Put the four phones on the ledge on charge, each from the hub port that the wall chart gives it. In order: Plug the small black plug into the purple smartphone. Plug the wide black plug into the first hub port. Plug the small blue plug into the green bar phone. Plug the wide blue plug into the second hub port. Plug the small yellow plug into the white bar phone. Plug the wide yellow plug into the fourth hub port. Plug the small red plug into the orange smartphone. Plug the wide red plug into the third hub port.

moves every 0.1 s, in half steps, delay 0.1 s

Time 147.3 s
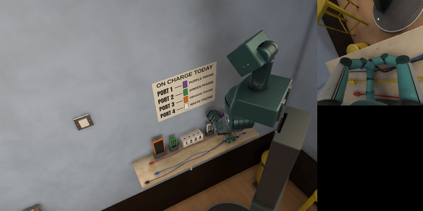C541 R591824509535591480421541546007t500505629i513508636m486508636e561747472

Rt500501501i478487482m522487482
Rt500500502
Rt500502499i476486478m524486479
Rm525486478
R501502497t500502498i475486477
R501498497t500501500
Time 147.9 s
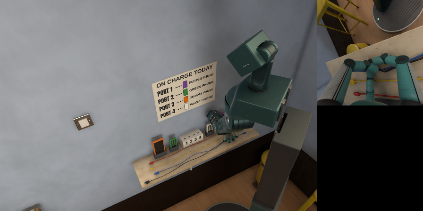C541 R591824509535591480421541546012t500512625i513507637m486508637e561747472

R501496497
hold
Ri475486476m526485476
hold
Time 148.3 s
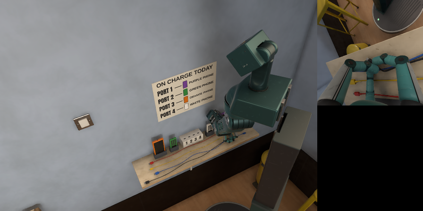C541 R591823509535591480421541546012t500513625i512507637m486508638e561748470

hold
Rm526485475
hold
Ri477487478m527484473
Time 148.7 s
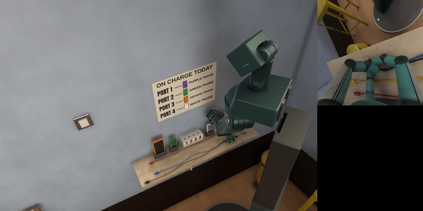C541 R591823509535591480421541546011t500513625i511506636m485509639e561747470

Rt500503500i479488482m527484472
Rt500514486i487492491
hold
Rt500512487i488493493m524486472
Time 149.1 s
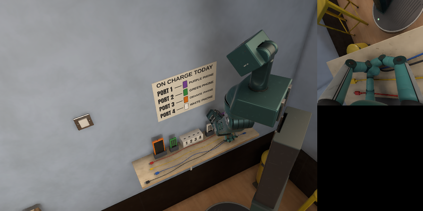C541 R591823509535591480421541546010t500518619i508504632m489507641e561747470

R500500500i488493493m520488476
Ri489494495m519489478
Ri494496499m517490480
Ri494496498m516491480
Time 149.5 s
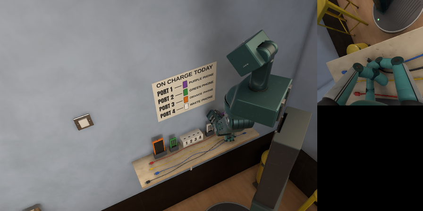C541 R591823509535591480421541546009t500530605i501501625m494503638e561747470

hold
hold
Rt500499501
Rt500486517i504503508m500500498
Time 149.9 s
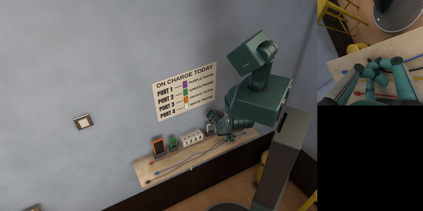C541 R591823509535591480421541546009t500530604i501500626m494504638e561747470

R500498500t500458532i510506510m494503498
R500496500t500455531i516509510m490506497
Rt500462524i516509505m492505497
hold
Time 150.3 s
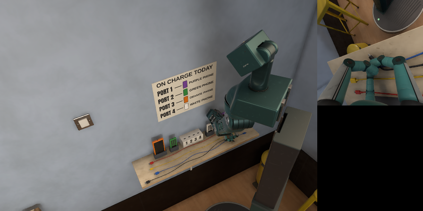C541 R591823509535591480421540546002t500502626i511506637m488507636e561748470

R500496500t500490503i506504501
R500492500i505503501
R499486498
R499482498i500500501
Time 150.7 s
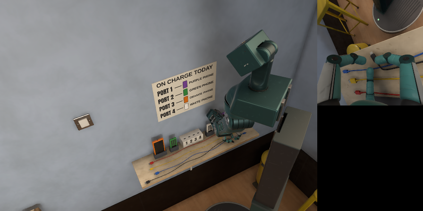C541 R591822509535591480421541546026t500480636i519511636m481511637e561748469

R499484498i499499500
R498486501
hold
hold
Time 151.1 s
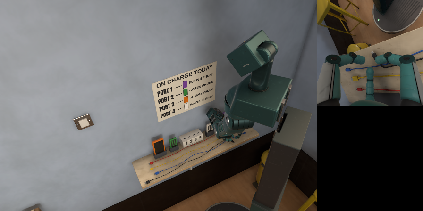C541 R591819509535591480421541546027t500478637i519511637m481511637e561750467

hold
hold
hold
R503504493499494498500
R503510486499488498500
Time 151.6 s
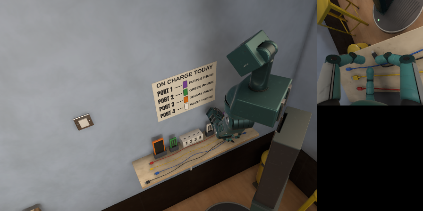C541 R591818509535591480421541546027t500478637i519511637m481511637e561750467

R504516481499486498500
R505520485501486497500
R503520491
R501518497
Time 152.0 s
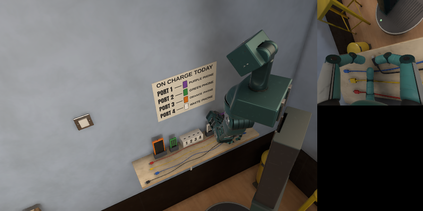C541 R592821506538591482418542538027t500478637i519511637m481511637e561753462

R500512500
hold
R504502502
R508500505
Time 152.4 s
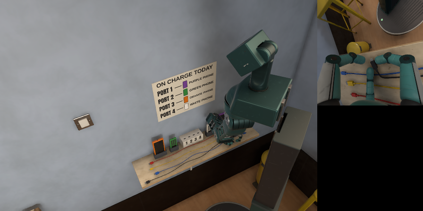C541 R592824506539591483418542537026t500478637i519511636m481511636e561753462

R510500505
R513500506
R513500506
R513500506m500500501
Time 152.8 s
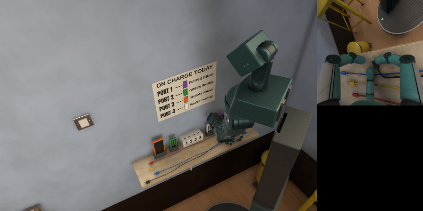C541 R594824506539591483417542537026t500478637i519511636m481511636e561752463

R509500503
R505500504
hold
hold
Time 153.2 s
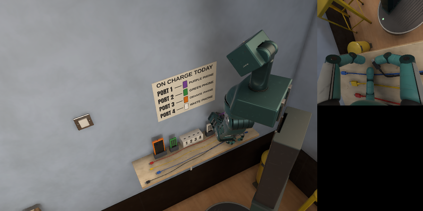C541 R596824508539591483417542537026t500478637i519511636m482510637e562752464

hold
hold
R494500499499504503500
R488500500502508506500
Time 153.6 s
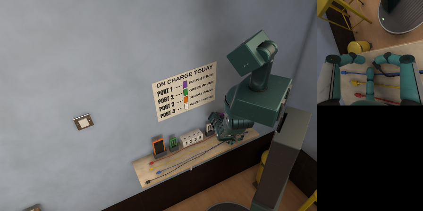C541 R596824508539591483418542538026t500478637i519511636m482510637e562752464

R488502503503510505500m499500500
R491502504503510505500
R495502503
hold
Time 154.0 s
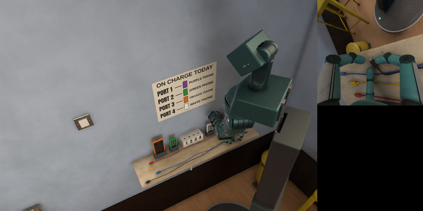C541 R594824508534592482419539544026t500478637i519511636m482510637e562750466

hold
hold
Rt500505499i496498500m504498500
hold
Rt500505500i496498500m504498500
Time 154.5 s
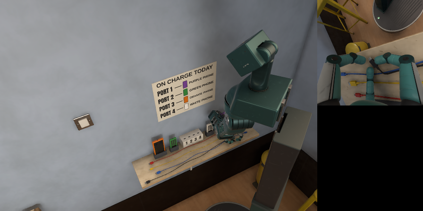C541 R594824508534593482419538544022t500481636i517510636m483510637e562750466

Rt500504500i496498500m504497500
Rt500503500i496498500m504498500
Rt500504500i496498500m504497500
Rt500504500i500500499m500500499
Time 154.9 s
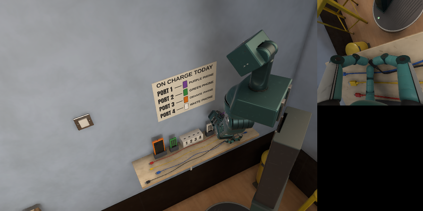C541 R594824508534592482419538544013t500486636i513508637m487508637e562750466

Rt500504500i500500499m500500499
Rt500504500
Rt500504500
Rt500504500
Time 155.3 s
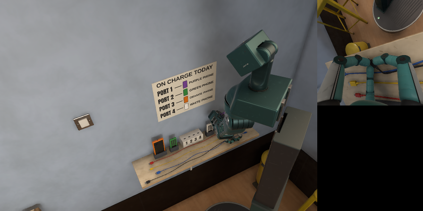C541 R594824508534592482419538544010t500491636i514508637m487508637e562750466

Rt500504500
Rt500504500
Rt500504500
Rt500504501
Rt500502498i496498497m504498497
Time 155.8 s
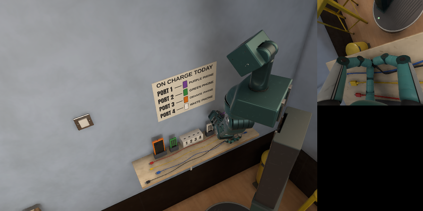C541 R594824508534592482419538544006t500497636i514508637m487508637e562750466

Rt500506494i488493491m512493491
Rt500511489i481489484m518489484
Rt500510491i480488483m520488483
Rt500507495i479488482m521488482
Rt500502500
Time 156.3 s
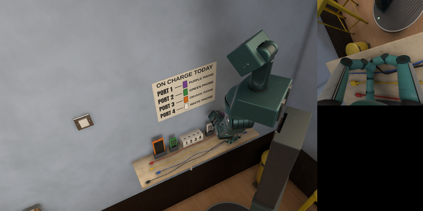C541 R594824508534592482419538544008t500507626i514508636m487508636e562750466

R498502501501494502500t500501502i478487482m522488482
R500502500500482500500
R503502501500472500500t500501500
R504502499500466500500i477487481m522487481
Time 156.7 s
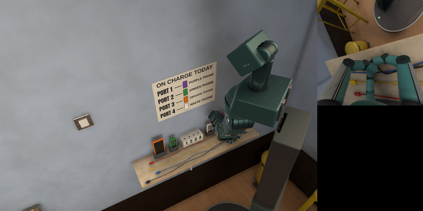C541 R594824508534593483417538542010t500509627i514508636m487507636e562752464

R506502501500462500500
R507502500500458500500
R507502500500460500500
R506502501500462500500
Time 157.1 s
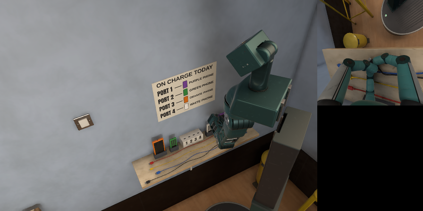C541 R595824509537593493409537516010t500510627i514508637m488507637e562757453

R506502501501470497500
R503502501502484499500
hold
hold
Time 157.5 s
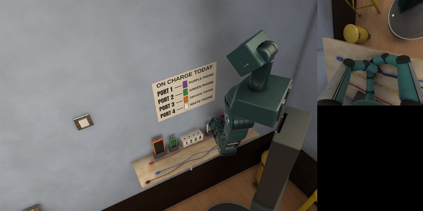C541 R595824509538593501407538498010t500510627i514508637m488507637e562760445

hold
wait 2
Rt500493503i482490485m515491486
Rt500485506i494496494m504498495
Rt500475509i502501499m495503499
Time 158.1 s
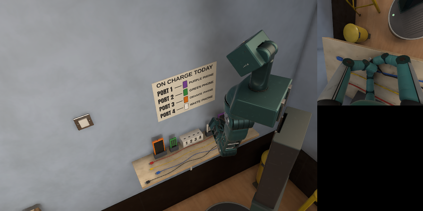C541 R595824509538593501407538498008t500507627i514508637m488507637e562760444

Ri504502499m494503499
Rt500485504i505503500m494503500
Ri503502501m497502501
hold
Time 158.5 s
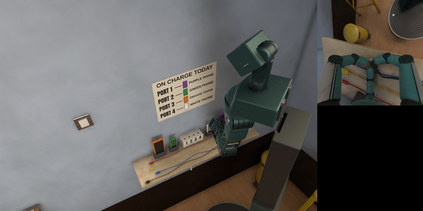C541 R596824509538593501407538498022t500482636i518510636m483510636e562760444

R500500500499502498500
R498500501501516497500t500499500i499500500
R497500502499530496500
R497500502498536494500
